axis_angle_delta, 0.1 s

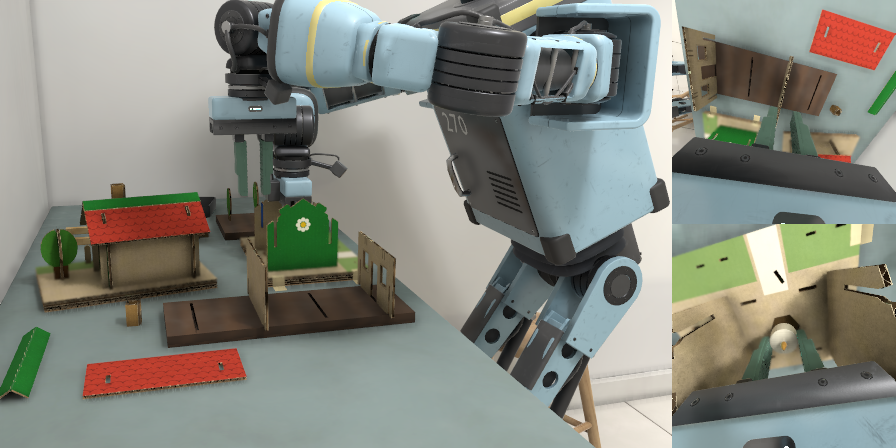R 439 -22 33, 1 -2 -100, -1 100 -2, 36. L 545 227 185, -1 0 -100, 100 1 -1, 20. Base. Camera 695 1144 361, -27 -93 -24, -96 28 1

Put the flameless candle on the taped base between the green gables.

right position: -0.3 0.1 0.0; rotation: 0.72 0.39 -0.58 0.9; gripper: 3.3
base: 0.0 0.0 0.0
